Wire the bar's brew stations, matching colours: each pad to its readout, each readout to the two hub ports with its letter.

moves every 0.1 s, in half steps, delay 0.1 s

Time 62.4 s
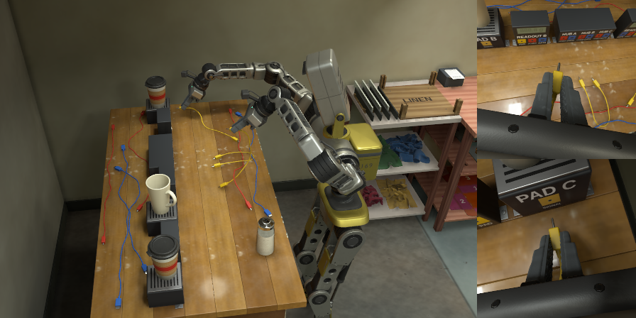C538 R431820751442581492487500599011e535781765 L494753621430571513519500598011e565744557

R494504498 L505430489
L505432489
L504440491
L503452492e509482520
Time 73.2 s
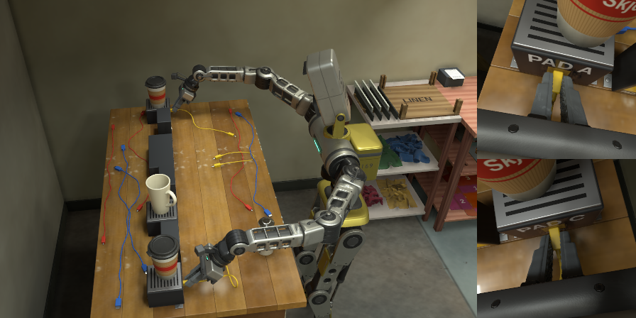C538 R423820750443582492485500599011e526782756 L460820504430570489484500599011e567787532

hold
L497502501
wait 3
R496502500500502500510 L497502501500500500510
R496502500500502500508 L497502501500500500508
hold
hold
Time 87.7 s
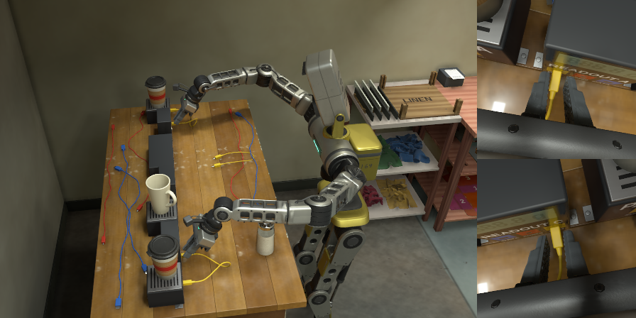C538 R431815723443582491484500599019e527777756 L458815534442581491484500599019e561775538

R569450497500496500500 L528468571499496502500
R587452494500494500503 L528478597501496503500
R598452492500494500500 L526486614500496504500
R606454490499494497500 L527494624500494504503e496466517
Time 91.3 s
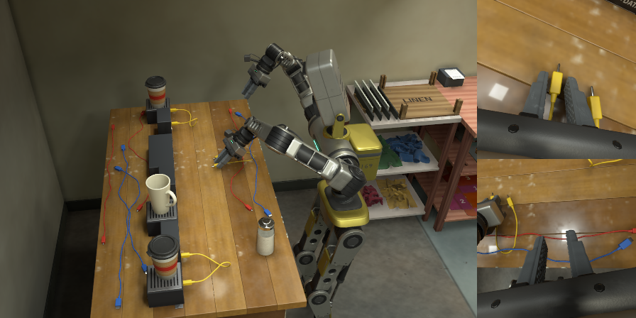C538 R504781716445582481468500595025e559779778 L476827657434571475464500593022e534760608

L500500500500500500478
hold
hold
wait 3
L500490500
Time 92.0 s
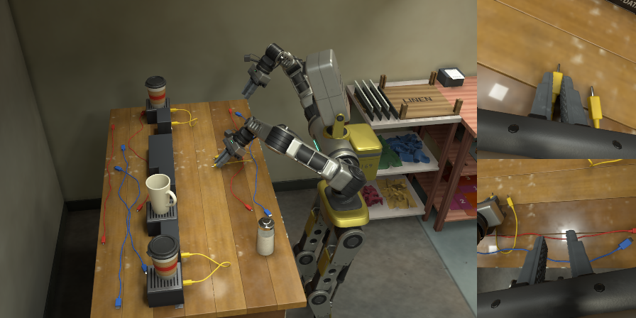C538 R504781716445582481468500595025e559779778 L476827657434571475464500593011e534760608

L499480494
L495470478
L491466459500504500500
L484470428500506500500e514474430
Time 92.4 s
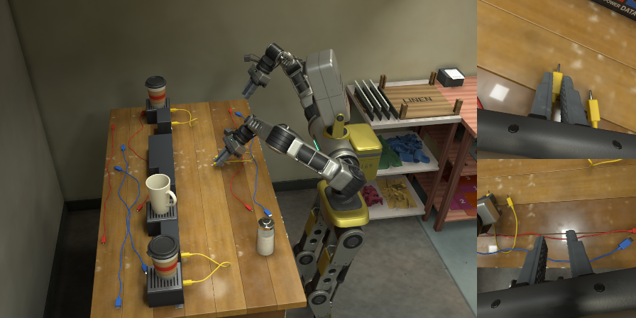C538 R504781716445582481468500595025e559779778 L475822654434571475465500594011e535757603

L481478404500506500500e517478411
L478484393500508500500e522486400
L477488388498508499500e525496397
L477488388498508499500e530502401
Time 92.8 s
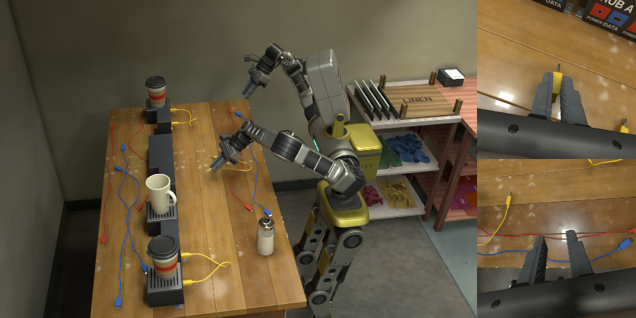C538 R504781716445582481468500595025e559780778 L471817633432571479470500596011e540753581

L476490389500508500500e535506404
L476492389500508500500e538512408
L477494388500508500500e541518414
L477494388500508500500e544522421
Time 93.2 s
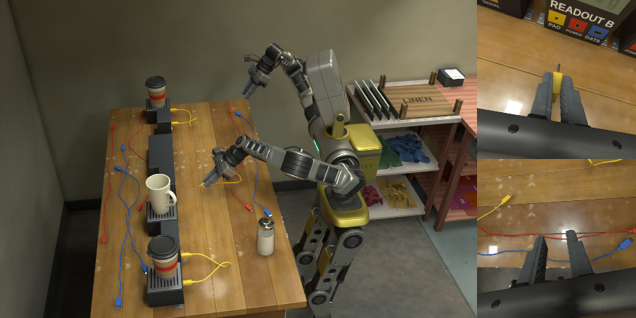C538 R504781716445582481468500595025e559780778 L466815608431571483477500597011e548756561

L476496389500508500500e544524428
L477502399500508500500e532538435
L475510413498508499500e520548446
L471518438
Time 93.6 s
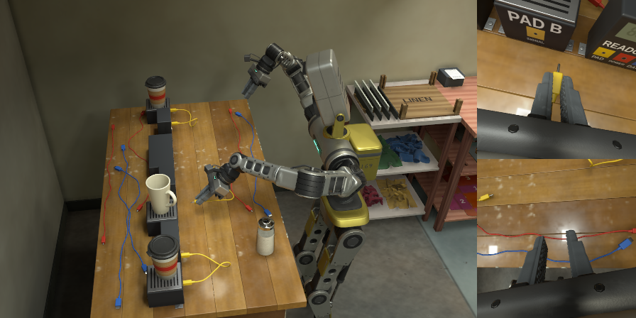C538 R504781716445582481468500595025e559779778 L461815585431571488483500599011e555764547

R500502500 L471524464
L479520484
R500500500 L487512494
hold
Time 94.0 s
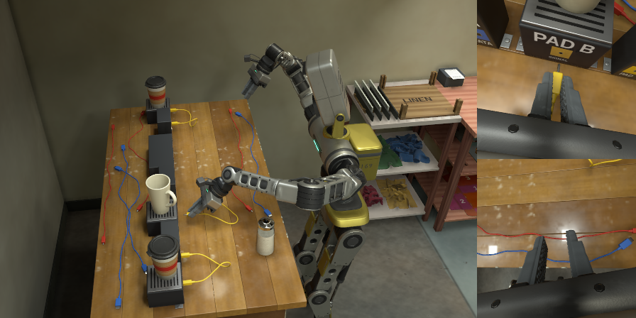C538 R504781716445582481468500595025e559779778 L455820578431571488484501599011e554768546

L499500502
L501500503502502501500
hold
L500500500500500500500
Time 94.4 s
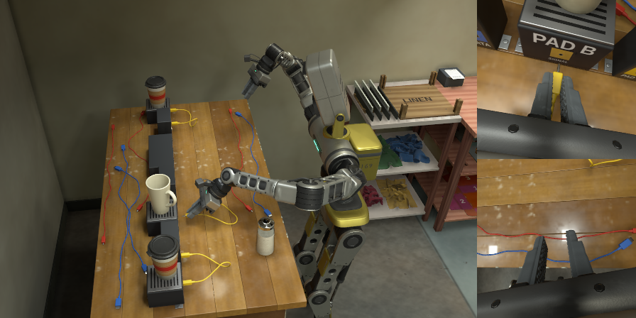C538 R504781716445582481468500595025e559779778 L455820578430571490485500599011e554768546

L498500499
L489498498
L483500496
L483500496
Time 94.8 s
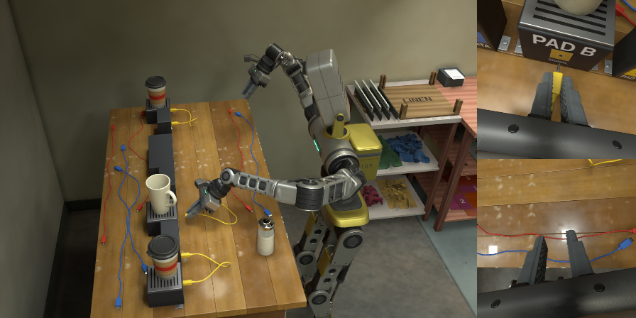C538 R504781716445582481468500595025e559779778 L454820577430571489485500599011e552768547

L485500497
L487500499499500502500
L487500499
L483500496501500503500
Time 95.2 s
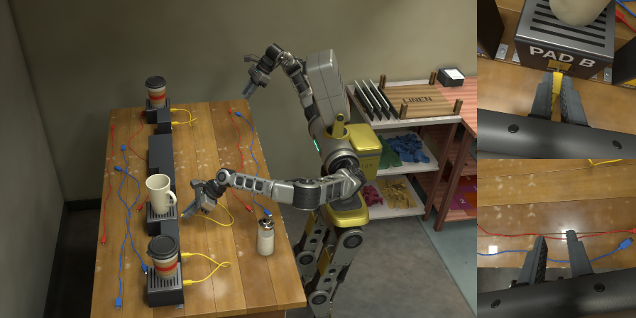C538 R504781716445582481468500595025e559779778 L451820577430571489485500599011e551769548

L481500497
L485500497499500502500
hold
hold
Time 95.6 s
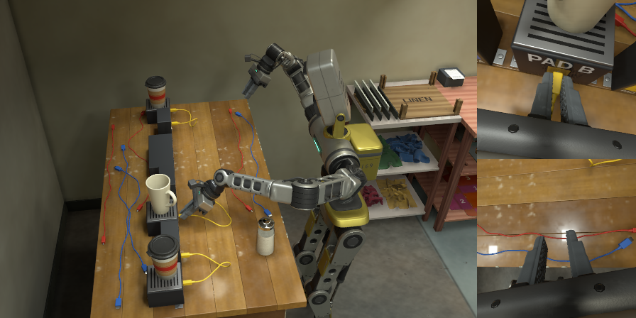C538 R504781716445582481468500595025e559779778 L449820577430571489485500599011e549769549

hold
L498502499500500500500
hold
hold
hold
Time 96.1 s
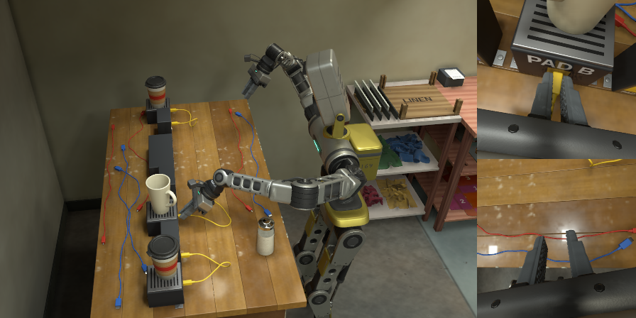C538 R504781716445582481468500595025e559779778 L449820577430571489485500599011e550769549

L500500500
hold
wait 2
L500500500500500500510
L500500500500500500508
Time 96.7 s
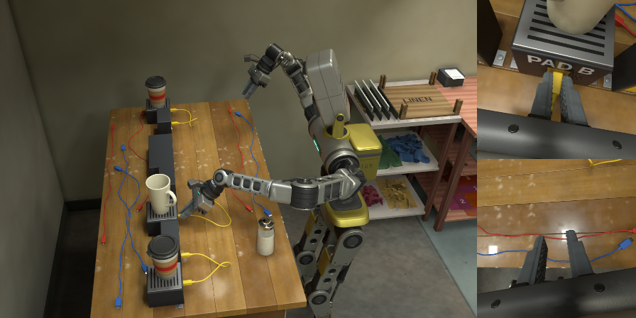C538 R504781716445582481468500595025e559779778 L449820577430571489485500599021e550769549

hold
L500494500
L503486499499500502500
L515472507499506502500
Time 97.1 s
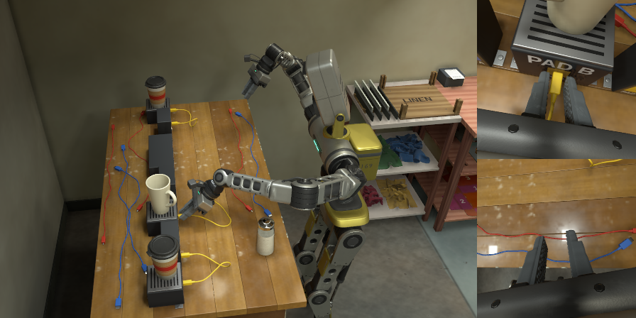C538 R504781716445582481468500595025e559779778 L449819577430570489485501599019e550769549

L531460518501514498500
L549460531502526497503
L562472547500542496504
L572488558500554493500
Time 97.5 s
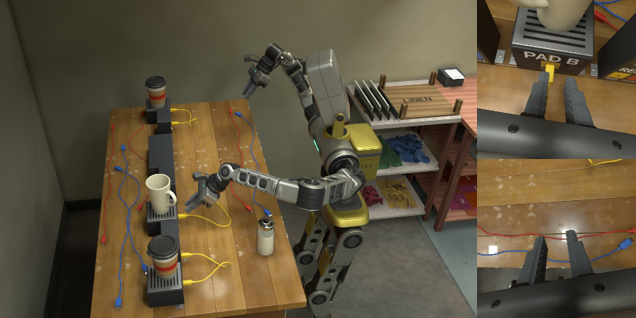C538 R504781716445582481468500595025e559779778 L457812582430571500500500600023e558767543

L578500564498558492500
L576512563498558492500e531516474
L570522557497556493500e523518479
L555522545499546494500
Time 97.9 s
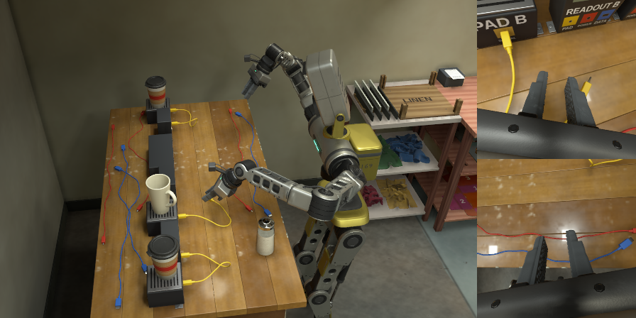C538 R504781716445582481468500595025e559779778 L473812595440575527542501591023e565771537

L537520528499530494500
L519512515499516497500
hold
hold
